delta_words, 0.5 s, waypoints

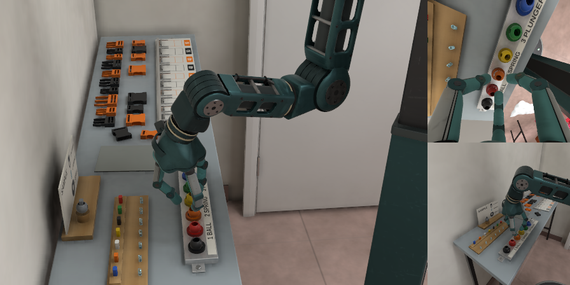R -47 672 920, 16 98 8, 99 -15 -9, 34, tips 0 -25 153, 22 13 152, -22 13 153. Base. Camera 738, 0 51 86, 100 0 0

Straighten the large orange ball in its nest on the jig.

R right 6 down 29 away 3 tipaway 0 open 1t500500500i500500500m500500500 B500500500
